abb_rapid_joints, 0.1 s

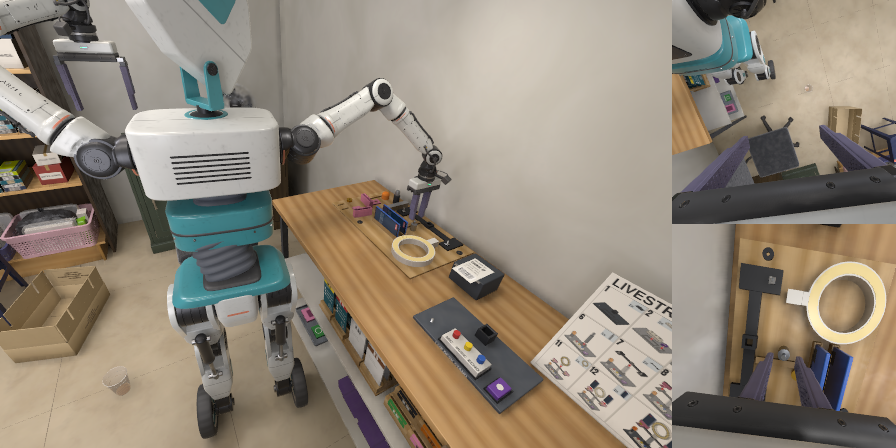R joints -42 123 -74 77 -141 -47 -119, 92 -733 82, 0 0 -100, -17 98 0, 40. L joints -11 135 45 100 -40 104 -141, 339 283 472, 0 0 -100, 0 100 0, 128. Torso joints 397. Base. Camera -767 -37 720, 77 -31 -56, -33 -94 6
T_ROB_R: MoveAbsJ [-41.5,123.1,-73.9,77.4,-140.9,-47.5,-119.0], vmax, fine, tool0;
T_ROB_R: g_MoveTo 39.5;
T_ROB_L: MoveAbsJ [-10.8,134.5,45.0,99.5,-40.3,104.1,-141.2], vmax, fine, tool0;
T_ROB_L: g_MoveTo 128.0;
Set_torso [397.5];
Set_base [0.0,0.0,0.0];

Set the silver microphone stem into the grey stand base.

T_ROB_R: MoveAbsJ [-43.1,120.6,-70.8,76.3,-141.6,-45.2,-118.6], vmax, fine, tool0;
